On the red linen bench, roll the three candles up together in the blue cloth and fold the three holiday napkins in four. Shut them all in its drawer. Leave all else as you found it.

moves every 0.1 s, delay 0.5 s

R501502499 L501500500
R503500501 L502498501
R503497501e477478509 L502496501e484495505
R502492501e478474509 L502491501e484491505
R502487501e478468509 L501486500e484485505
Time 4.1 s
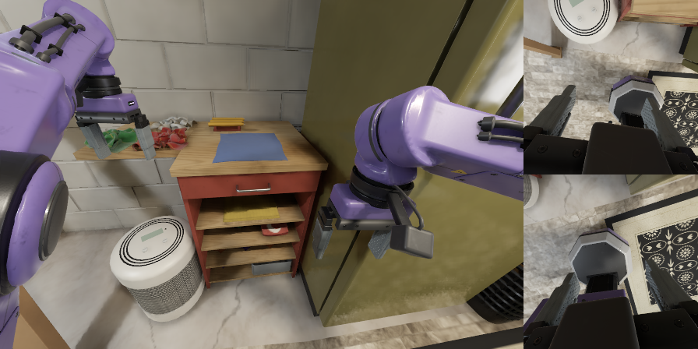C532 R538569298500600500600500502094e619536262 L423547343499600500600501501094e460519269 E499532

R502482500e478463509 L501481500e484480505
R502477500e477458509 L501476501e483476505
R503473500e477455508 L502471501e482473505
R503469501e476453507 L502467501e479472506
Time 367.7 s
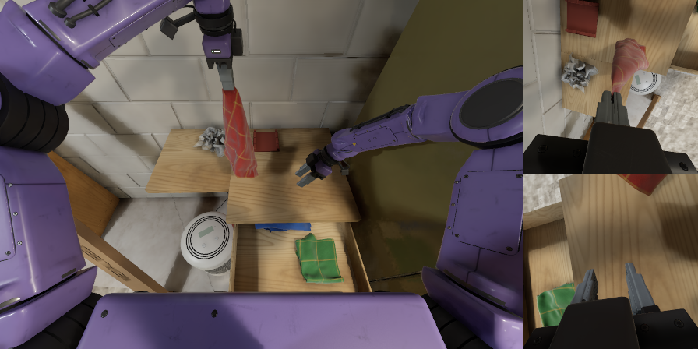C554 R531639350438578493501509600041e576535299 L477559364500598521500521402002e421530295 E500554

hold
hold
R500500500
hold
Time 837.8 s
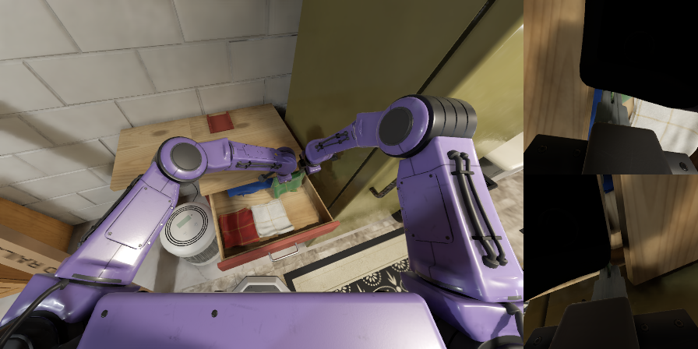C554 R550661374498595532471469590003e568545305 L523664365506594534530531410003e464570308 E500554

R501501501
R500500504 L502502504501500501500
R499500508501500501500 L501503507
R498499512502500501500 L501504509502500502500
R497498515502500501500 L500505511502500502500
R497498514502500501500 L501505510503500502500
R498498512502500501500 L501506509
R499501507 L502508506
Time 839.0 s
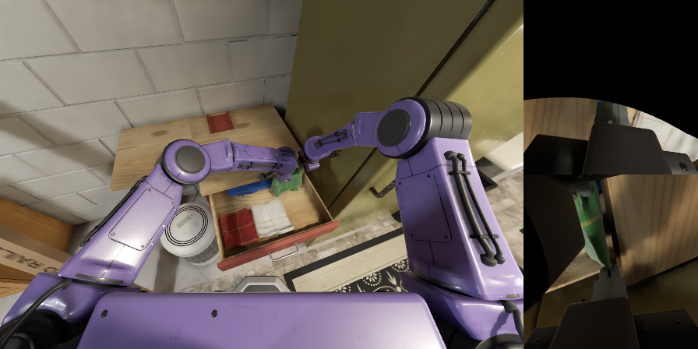C554 R549660378497594534471467590003e568546306 L523664368504593536529533410003e466571308 E500554

R504504493499500500500 L504508497499500500500
R505504489498500499500 L505505493498500500500
R506503487496500499500 L505503490497500499500e480490507
R507503485495500498500 L506503488496500499500e479490506
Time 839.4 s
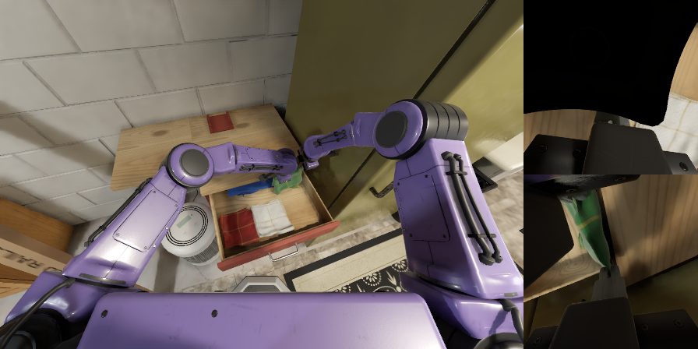C554 R548660380497594535471466589003e568547306 L523667368504593537529534411003e467574307 E500554

R507503484495500499500 L506503487495500499500e479491507
R507504484495500499500 L507503486495500499500
R507504483495500499500 L506503486495500499500
R507504484495500498500 L506503485495500499500
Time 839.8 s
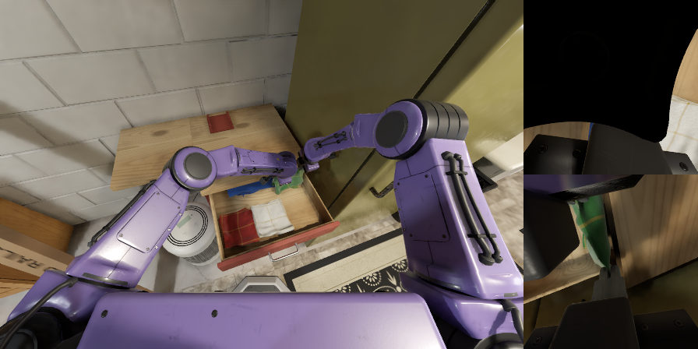C554 R549661377497594534471467590003e568547306 L524669367504593536529533410003e468575307 E500554

R507504483494500498500 L506502486494500499500
R506504485495500498500 L506502487494500499500
R505504488495500499500 L505502490495500499500
R504503493 L504503494
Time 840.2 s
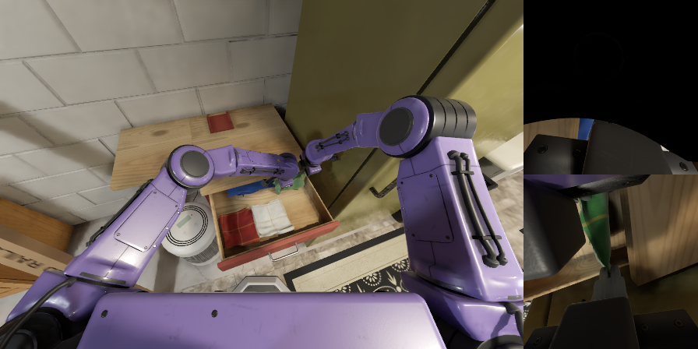C554 R551662372499596529471472591003e569545305 L525670362506595531530528409003e467574307 E500554

hold
R502502499
hold
hold
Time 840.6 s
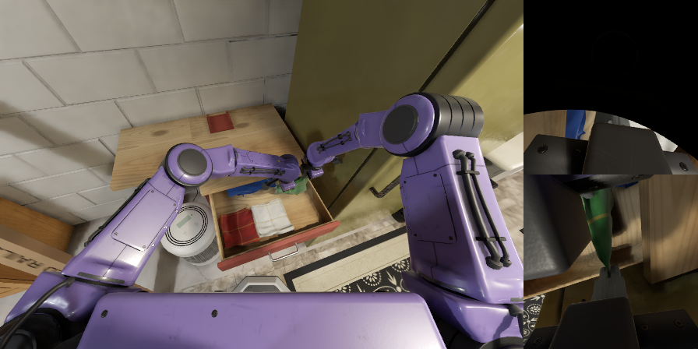C554 R553663366501597523470479593003e569543305 L527670356508597525531521407003e466574308 E500554

hold
hold
L502503503
L502504504
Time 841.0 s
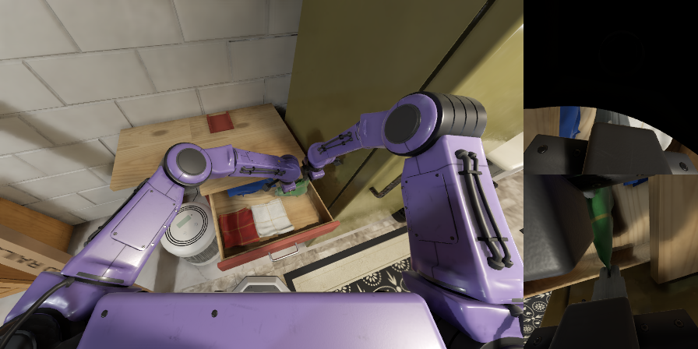C554 R553663364501598521470481593003e569543305 L528670355508597523531519407003e466574308 E500554

hold
hold
hold
hold
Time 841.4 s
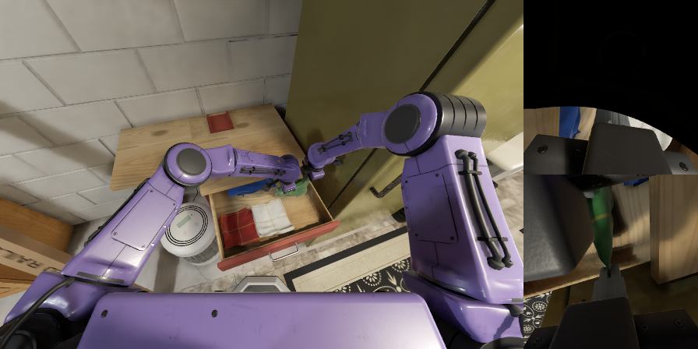C554 R553663364501598521470481593003e569543305 L528670354508597523531519407003e466574308 E500554

R502506498499500499500 L501503499499501500500
R502511495497499499500 L502504495498501499500
R503516492496499499500 L502505491496500498500
R504517490495500499500 L503506489496500498500
R505514488496500498500 L504506488495500498500
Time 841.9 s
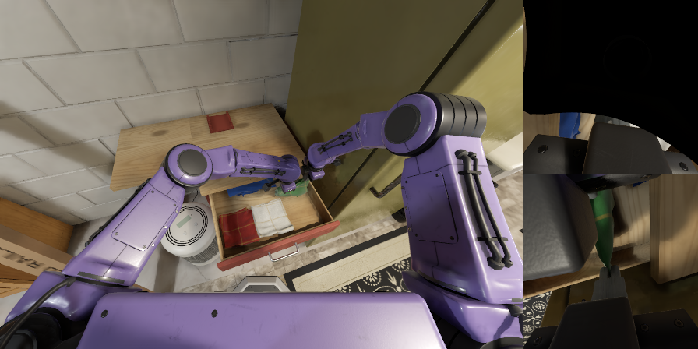C554 R553663364501598521470481593003e569543305 L528670355508597523531519407003e466574308 E500554

R506510486496500498500 L505506488496500499500e478498505
R506506485496500499500 L505506487496500499500e480496505
R506505485496500499500 L506506487496500499500e482497505
R507505485496500499500 L506506487496500499500
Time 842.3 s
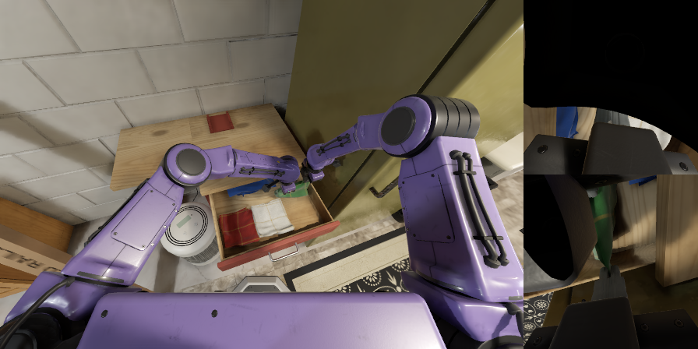C554 R554667362502598518469484594003e569546306 L528671353510597520531516406003e465574308 E500554

R507505484496500499500 L507506487496501499500
R507505484496500499500 L507506486496501499500
R507505484496500499500 L507508486496500499500
R507505484496500499500 L507509486496500499500
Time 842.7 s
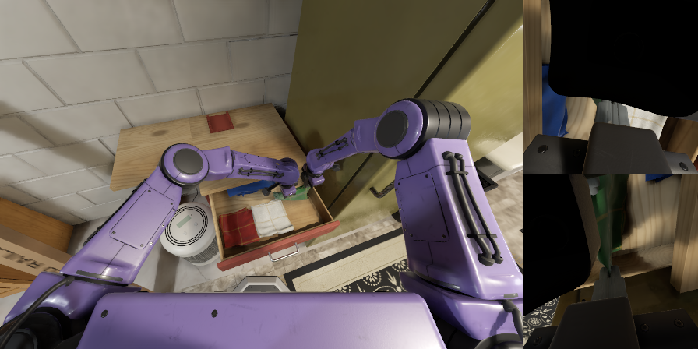C554 R555670358504599513469489594003e569546306 L529672348512598516531511406003e464575308 E500554

R507505485496500499500 L507510487496500499500
R506506485496500499500 L507510487496500499500
R506507485496500499500 L506510487496500499500
R506508485496500499500 L506511487496500499500
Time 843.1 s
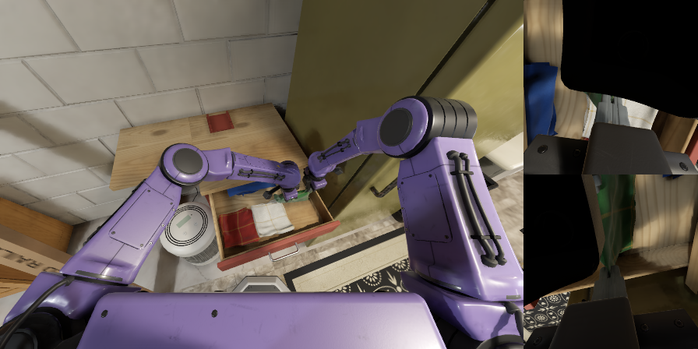C554 R557670352506599509469494595003e569545305 L530673343513599511530506405003e464575308 E500554

R506510485496500499500 L506511487496500499500
R506512485496500499500 L506512487496500499500e483504504
R506513486496500499500 L505512488496500499500
R506514486496500499500 L505512489496500499500
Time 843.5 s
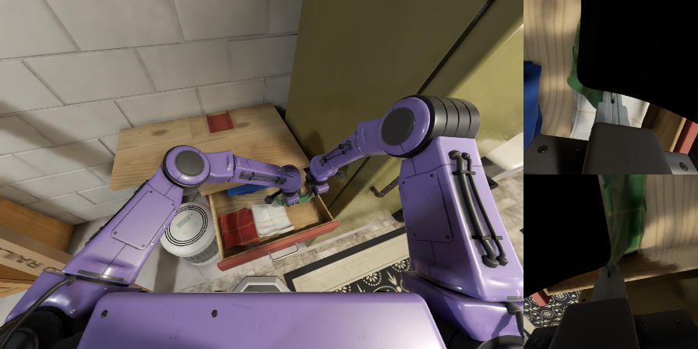C554 R559671347507600505469498595003e569545305 L532675338515599507531502405003e464576308 E500554

R506514487496500499500 L505512489497500499500
R505514488496500499500 L505512490497500499500
R505514489496500499500 L505512491497500499500
R504513491497500499500 L505512493497500499500
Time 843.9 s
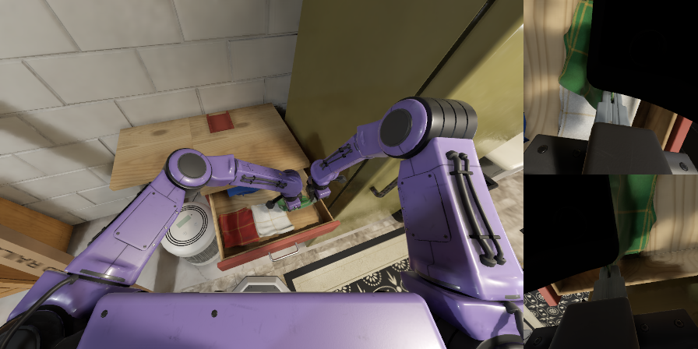C554 R560674342508600500469502595003e569546306 L534678333516599503531498405003e465578308 E500554

R504513491497500499500 L504512493497500500500
R504514492497500499500 L504513493497500500500
R504514492497500499500 L504512494497500500500
R504515492 L504513494497501499500
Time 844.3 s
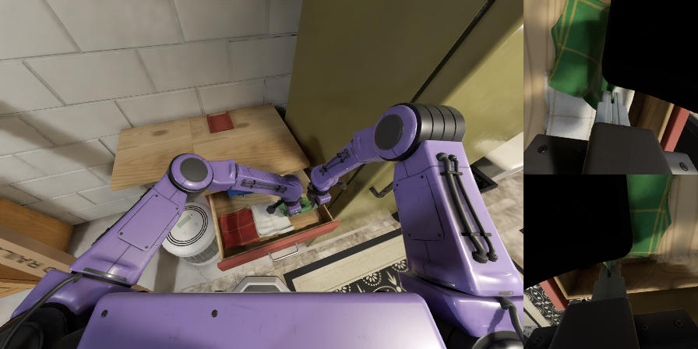C554 R562680337510599495469508595003e569550307 L535683328518598498531493405003e465583307 E500554

R503515493498500499500 L504513495497500499500
R503516494497500499500 L503514495497500499500
R503518494497500499500 L503515495497500499500
R503519494497500499500 L503515495497500499500
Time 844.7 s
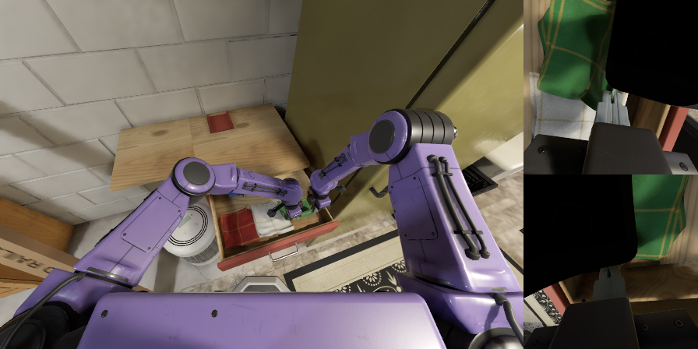C554 R563684334511599492469511594003e568553308 L536686325518598495531489406003e466586307 E500554

R503519495497500499500 L504516495497500499500
R502517496497500499500 L504514496497500500500
R502514497 L503512498498500500500
R501510498 L502509499
